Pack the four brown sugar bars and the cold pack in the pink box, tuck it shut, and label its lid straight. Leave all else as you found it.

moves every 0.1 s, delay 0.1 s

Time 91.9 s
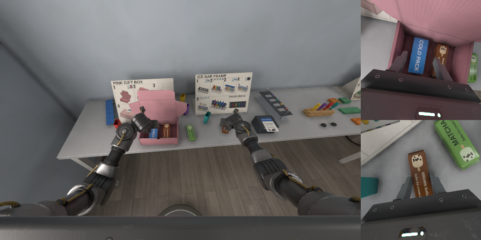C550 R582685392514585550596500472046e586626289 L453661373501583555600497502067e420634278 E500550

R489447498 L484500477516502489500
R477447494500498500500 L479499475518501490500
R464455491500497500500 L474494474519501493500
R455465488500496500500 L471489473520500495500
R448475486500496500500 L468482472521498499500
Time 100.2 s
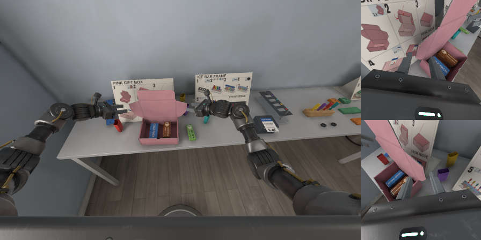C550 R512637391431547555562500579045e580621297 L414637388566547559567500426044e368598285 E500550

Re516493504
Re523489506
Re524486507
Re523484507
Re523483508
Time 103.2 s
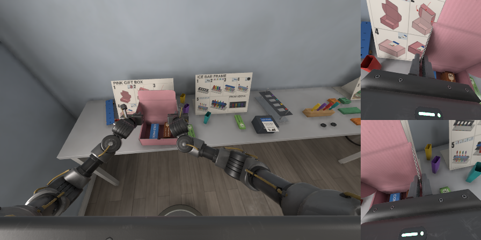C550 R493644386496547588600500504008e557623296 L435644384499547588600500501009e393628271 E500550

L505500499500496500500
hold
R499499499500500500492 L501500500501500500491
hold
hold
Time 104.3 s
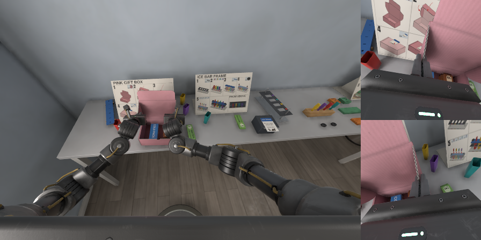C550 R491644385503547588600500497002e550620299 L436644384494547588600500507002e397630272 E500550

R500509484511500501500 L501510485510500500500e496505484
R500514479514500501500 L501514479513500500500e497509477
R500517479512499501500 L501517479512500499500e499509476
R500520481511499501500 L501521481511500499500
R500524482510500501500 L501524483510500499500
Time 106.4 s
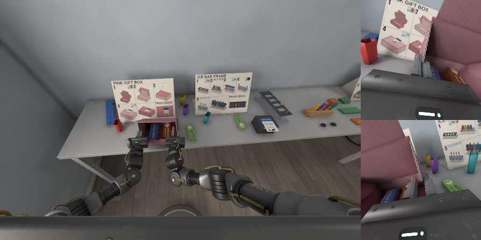C550 R492661369501502600600504499018e540630283 L437661369495500600600496505002e404638255 E500550

R521482479496488495500e569512499
R529478494496485493500e581502507
R530477499496482493500e583495507
R527475503496481493500e580488507
R521475504495481493540
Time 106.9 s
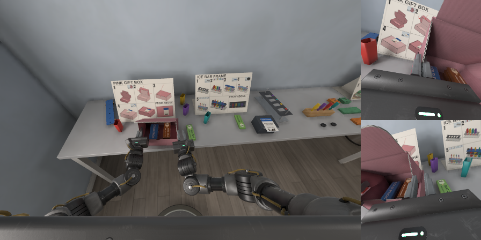C550 R500653358483510598598497517018e570633282 L436661369495500600600496505002e404638255 E500550

R514475507495481493540
R509476509495481493540
R504476511495481493540
R500476511495481493535
R496475512495481493500
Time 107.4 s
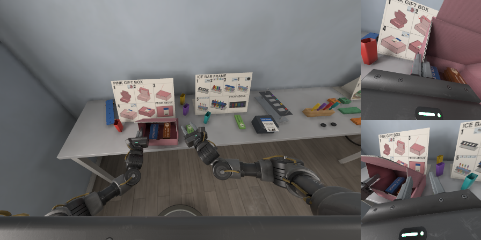C550 R507641361456521587588489547051e600619291 L436661369495500600600496505002e404638255 E500550

R493476513494481492500
R491476514494481492500e519443534
R490477514494481492500e512443532
R488479512493481492500
R486480511493482492500
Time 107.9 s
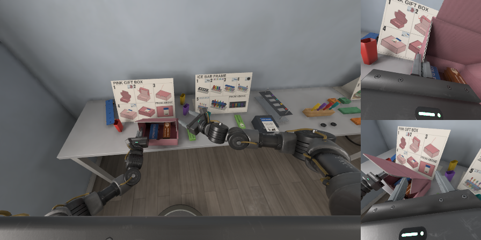C550 R504629366435533568568484572072e611595306 L436661369495500600600496505002e404638255 E500550

R482481509494482492500
R478483508494482493500
R473485505494481493500
R468488503494481492500
R460490500494481492500e458468527
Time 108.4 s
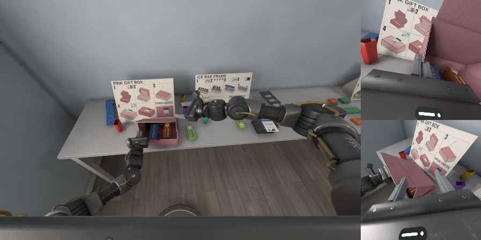C550 R495621370423547543541486590072e606576318 L436661369495500600600496505002e404638255 E500550

R453494498494482492500
R448496496494482492500
R447497495495482492500
R453505496495484492500
R463515497496488492500
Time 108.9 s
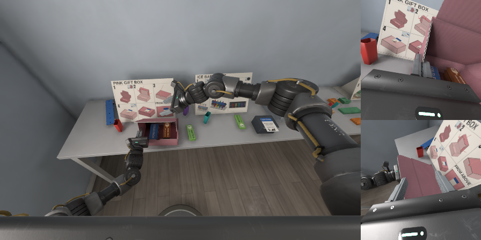C550 R473617369421560513510491599072e581564329 L436661369495500600600496505002e404638255 E500550

R478525498497493494500
R491529499
R499532497500499498500
R501532494501500498500e496514498
R500533493501500497500
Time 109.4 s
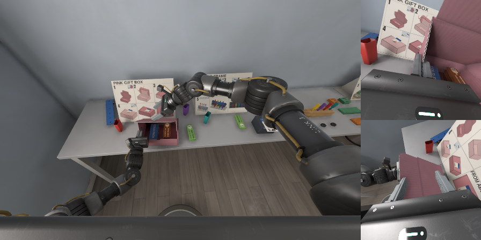C550 R463628367426567501498495600072e564565331 L437661369495500600600496505002e404638255 E500550

R500535496500501496500
R500535503500501495500
R501531510502501496500 L500501502498500500500
R501525509507501496500
R502517509515501497488
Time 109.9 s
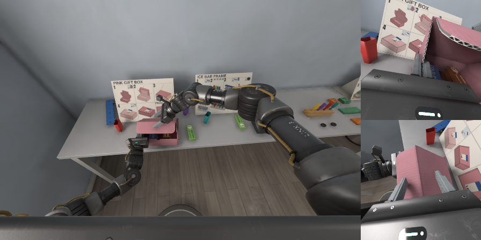C550 R462641366429571501497496600072e559571329 L437662369495501600600496505002e405638255 E500550

R501512507518501497500
R501510506516501498475
R501507506512501498500
R500505506509501499500
R500503504506501499500
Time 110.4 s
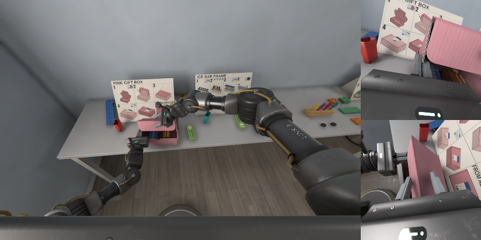C550 R462646368432571517497475597047e561574329 L436661369494502600600497506002e404638255 E500550

R501502503
hold
R501501503501500500493
hold
hold
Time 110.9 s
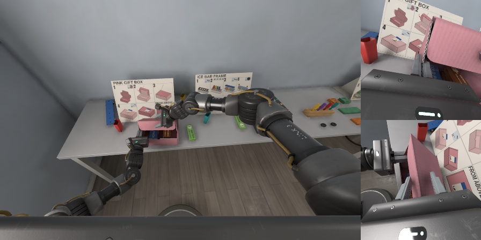C550 R462647369432571520497470595047e561574329 L437661369494502600600497506002e404638255 E500550

L501501499
hold
hold
L501501499500501499516
hold
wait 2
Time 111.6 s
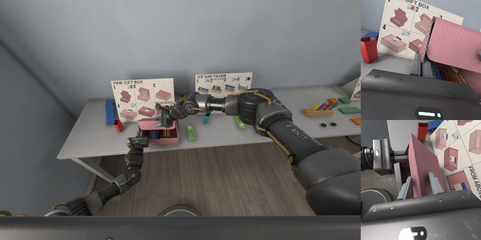C550 R462647369432571520497470595041e561574328 L437661369494503600600496506012e404638255 E500550

hold
L499500501500500500500
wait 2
L501500493
L502499476
R501501501501501500500 L501498460
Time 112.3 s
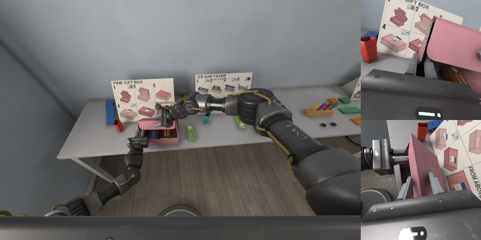C550 R462647369432571520497470595041e561574328 L437661369495502600600496505018e404638254 E500550

R501504499503501500500 L496496452
R501508496507501500500e504504499 L486493455e476493467
R500513493512500500500 L472489465e465486474
R500517491516500500500 L462482476499500500540
R500520491517500500500 L462474481497501501540
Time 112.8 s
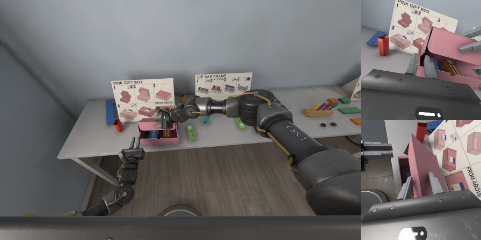C550 R462649368432568527498462592041e562576328 L432659349495503600600496505018e394636240 E500550

R501521492517500500500 L468465481496502501540
R501520493516501500500 L475459480495503502537
R501517494514501500500 L481457482494503502500
R501514496511500500500 L485459483494503502500
R501510497 L488467487495502502500
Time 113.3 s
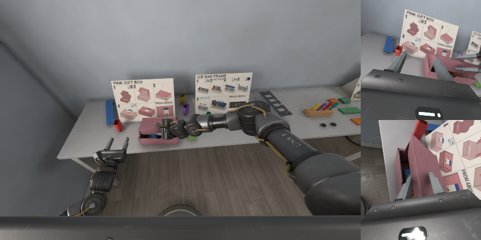C550 R462658364432559544498438579042e565586325 L418642339498510599600498502072e373623232 E500550

R501507496495500500500 L493481493
R501504495486501500506 L497494498
R501503494481500500500 L500499501500500500500
R501503494479500499512e495488505
R501503494478500499500e492489505
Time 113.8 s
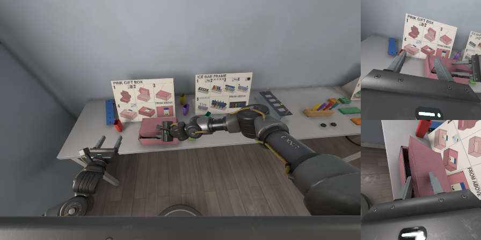C550 R463661362432562539498446584046e565588324 L414634335500515599600500500072e366616230 E500550

R500504495478500499505e491491503
R500507495478500499500e488496501
R500508496480500499500e485498500
R500509497481500499500e484500499 L500501500
R500510498484500500500e484502498
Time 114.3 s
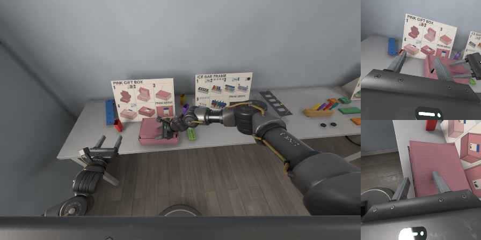C550 R463663359433572515498478597060e560584325 L415634336500515599600500500072e365616230 E500550

R500511499489500500500
R500511500494500500500
R500510500497500499500
R500507500
hold
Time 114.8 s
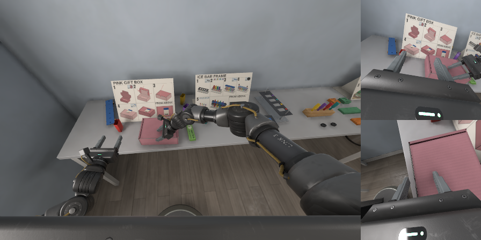C550 R463668359433574502498495600060e554586324 L414634336500515599600500500072e365616230 E500550

R500504500 L500500500
hold
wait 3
L499501502
hold
hold
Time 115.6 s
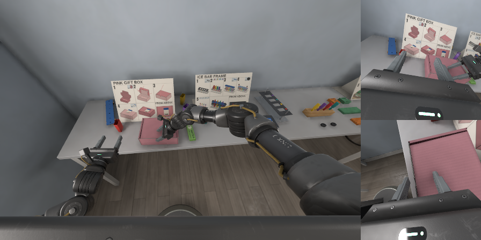C550 R463668359433574503498494600060e554586324 L414634336500515599600500500072e365616231 E500550

hold
R504482500500500503474
R511464500501500505500
R529461501504501505500
R548478500507501501500
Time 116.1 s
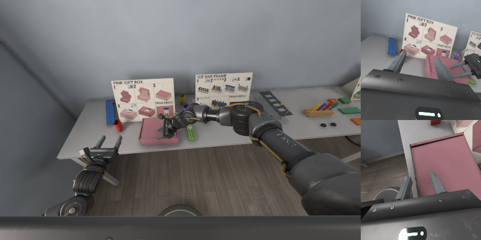C550 R465662359431572503498493600040e560584325 L415634336500515599600500500072e366616230 E500550

R560493499509502499500e562490497
R562499499510502498500
R562503499509502497500
R563504499509502496500
R562504499510502497500e553494483
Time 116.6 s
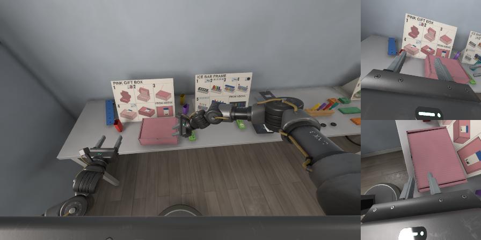C550 R490657358432571516501480598034e588579323 L414634336500515599600500500072e365616230 E500550

R564504499510502497500
R563503499510502497500
R563502500510502497500
R563503499510502496500
R563503499510502496500e542495470
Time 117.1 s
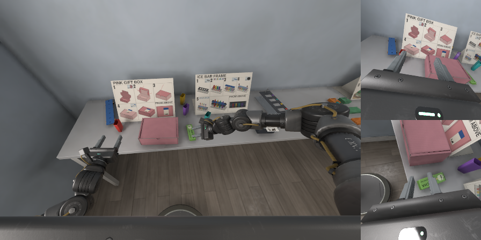C550 R520658358436571530503464593034e613577313 L414634336500515599600500500072e365616230 E500550

R561503499509502497500e538493470
R562503499509502497500e537495467
R563503499510502497500e534495467
R563503499510502497500
R563502499510502497500
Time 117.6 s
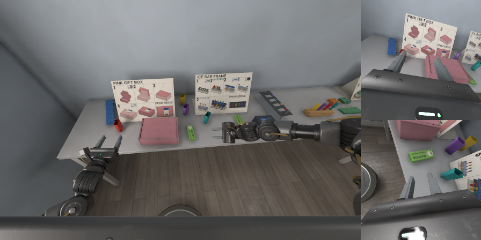C550 R550660358442569543503449586034e632574298 L414634336500515599600500500072e365616230 E500550

R562502499510503497500
R563502500510503496500
R562502499510502497500e519496470
R563502499510502497500e516496473
R562503499510502497500e513497476
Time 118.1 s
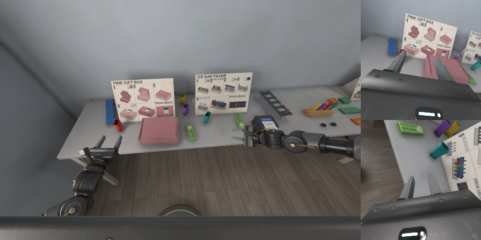C550 R581661358447564556503435576034e644573282 L414634336500515599600500500072e365616231 E500550

R563503499510503496500
R562502499510503496500
R562502499510503497500
R563501499510502497500
R563502499510502497500
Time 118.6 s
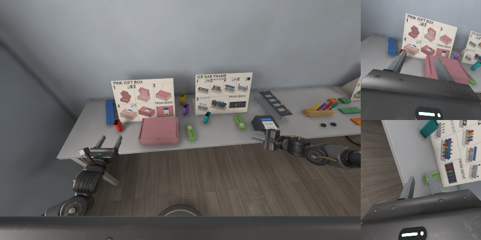C550 R611662357453556568502424564034e649573271 L414634336500515599600500500072e365616230 E500550

R563501499510502497500
R562503499510503497500
R560504502510503497500
R546513510508502497500
R529521519505501498500
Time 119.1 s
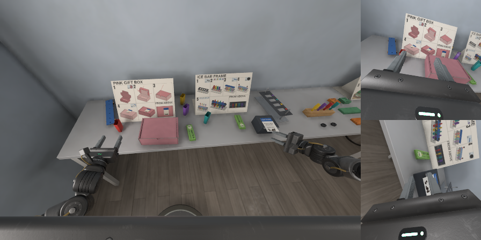C550 R641663357458547578500414551034e648581267 L414634336500515599600500500072e365616231 E500550

R513520516503501499500
hold
R501502502
hold
hold
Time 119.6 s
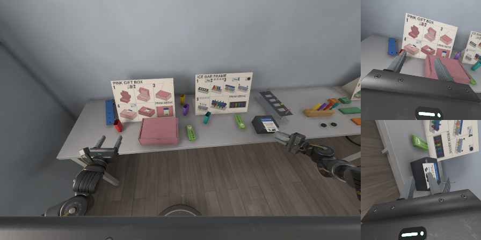C550 R649669361460543581498412547034e639597271 L414634336500515599600500500072e365616230 E500550

hold
hold
hold
R499500501
hold
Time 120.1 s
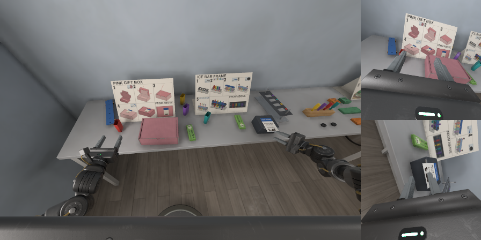C550 R649669362460543581498412547034e639597271 L414634336500515599600500500072e365616230 E500550

hold
hold
R500500510
R499499520
R499499527
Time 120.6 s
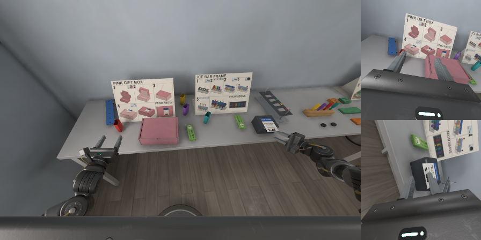C550 R649669363460543581498412547034e638598272 L414634336500515599600500500072e365616230 E500550

R499500526
R499501516
R500500507e488507510
L500499499
R501500499500500500466
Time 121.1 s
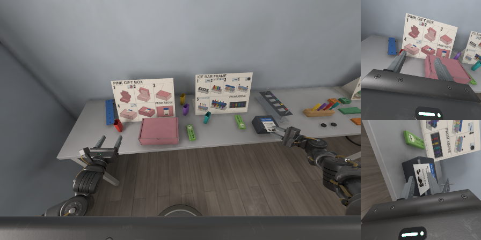C550 R648669372460543581498412547034e628604280 L414634336500515599600500500072e366616230 E500550

hold
hold
hold
hold
R500501500
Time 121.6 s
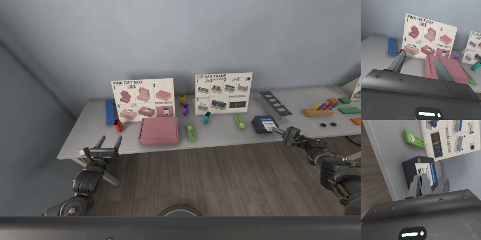C550 R649669372460543581498411546006e628604281 L414634336500515599600500500072e365616230 E500550

R500507497
R500503491e520486487
R500496481
R500483471
R500469467
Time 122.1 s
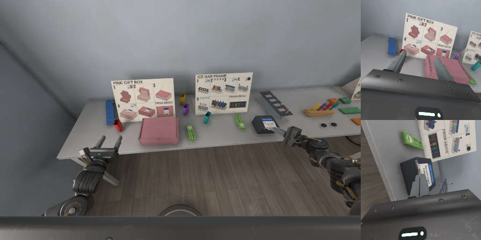C550 R648667370460542581499411545000e634600277 L414634335500515599600500500072e365616230 E500550

R490460472
R475461478500500500500
R457472488
R445485495501499500500
R438494500502499500500
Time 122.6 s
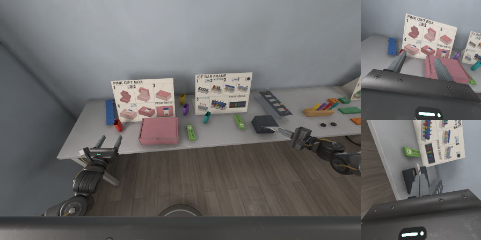C550 R641652359461543581499411546000e652573265 L414634336500515599600500500072e365616231 E500550

R438497502
R438497503502500501500
R437496503502500501500
R437496502502499500500e493508515
R438496502502499500500e491509519
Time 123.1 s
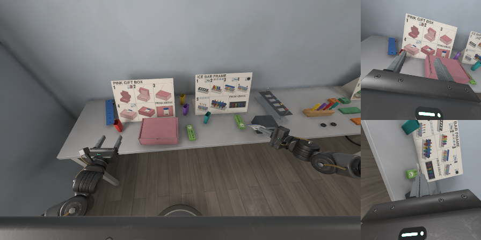C550 R614650360460540582499410544000e651572266 L414634336500515599600500500072e365616230 E500550

R439496502502499500500e488513521
R438497502502500501500e486516522
R438496502503500500500e483518524
R438497501502500500500
R438497502502500500500
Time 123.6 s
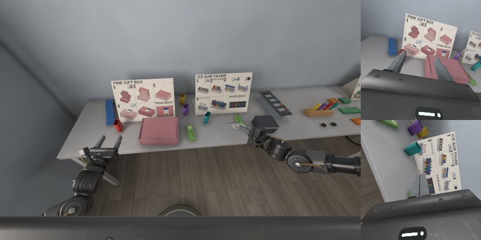C550 R581648361460537584499408540000e645578276 L414634336500515599600500500072e365616230 E500550

R438497502502500500500
R438497502502500500500e470525528
R438496502502500501500e466526528
R438496503502500501500e462527527
R438497502502500500500e459529525
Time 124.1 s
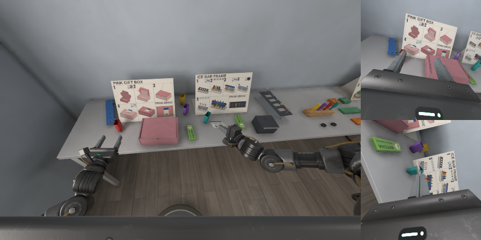C550 R552646362460534585499407537000e632590289 L414634336500515599600500500072e365616230 E500550

R438498502502500500500e456529523
R438498502502500500500e452528521
R439498502503500500500e449526519
R439499502e447525517
R438500501502500500500e445523515
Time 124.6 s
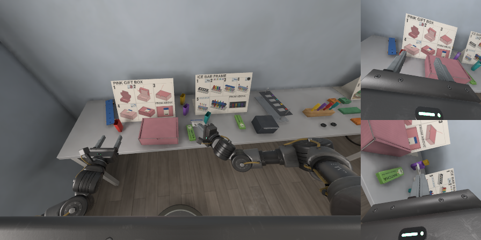C550 R522645363460531586499406534000e611604299 L414634336500515599600500500072e365616230 E500550

R439500502502500500500e443521512
R438500502502500500500e442518509
R438500502502500500500e440515507
R439501501502500500500e440512504
R440501501502500500500e440510502
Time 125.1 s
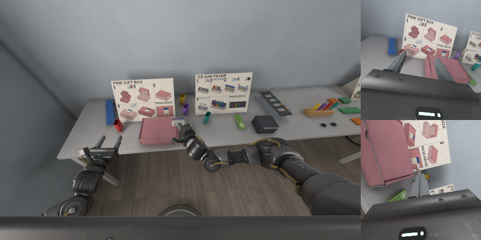C550 R492646364460528587499405530000e583613305 L414634336500515599600500500072e365616230 E500550

R443502501502500500500e443508499
R449501501e449505497
R468501501501500500500
R486500500
hold
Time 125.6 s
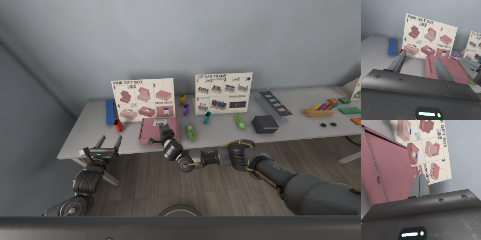C550 R467646365460526588499404528000e559616304 L414634336500515599600500500072e366616230 E500550

hold
hold
hold
hold
R500500499
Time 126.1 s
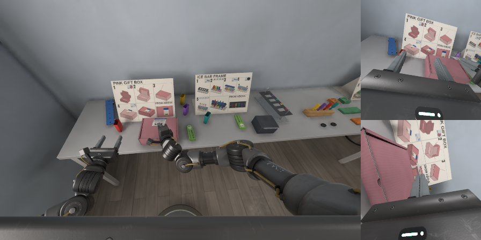C550 R467647365460526588499404527000e558617304 L414634336500515599600500500072e365616230 E500550

hold
R501500499
hold
hold
R500515501493500500500
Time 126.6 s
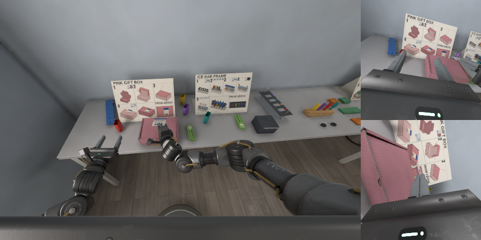C550 R467646364460526588499404527000e558617304 L414634336500515599600500500072e365616230 E500550

R500529502486500500500
R501535503482500500500
R500531502481500500500
R501528500481500499500
R501524499482500499522
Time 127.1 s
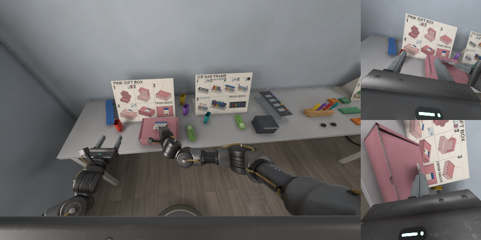C550 R467656365460540582499410543000e560619302 L414634336500515599600500500072e365616230 E500550

R501514499488500499500
R500504500
R500496503
R500493504
R500492500
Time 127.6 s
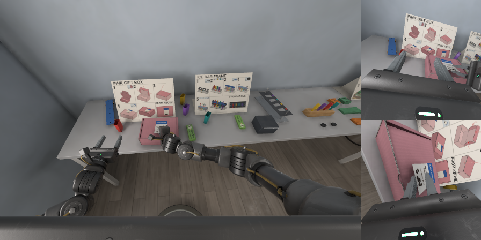C550 R467664365461556573498420560022e560621300 L414634336500515599600500500072e365616230 E500550

R500494491
R501493483
R501490479
R501484482e508498503
R500481487e506496505
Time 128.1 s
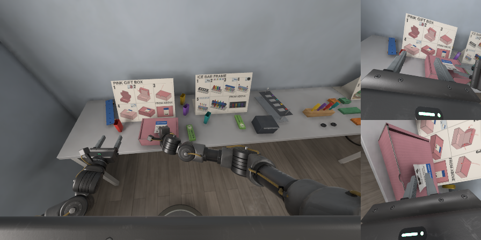C550 R467660361460556573498420560022e563621299 L414634336500515599600500500072e365616230 E500550

R500486494
R500494497
hold
hold
hold
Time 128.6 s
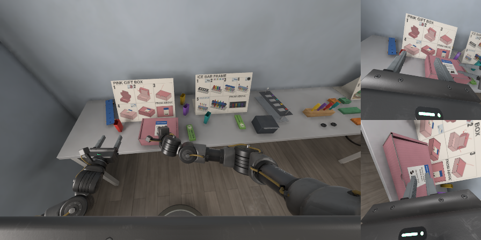C550 R467654357461556573498420560022e564620301 L414634336500515599600500500072e365616230 E500550

R499502519497499500478
R498506538495499500500
R499511551494499500500
R499515550495500500500
R499516548496500500500
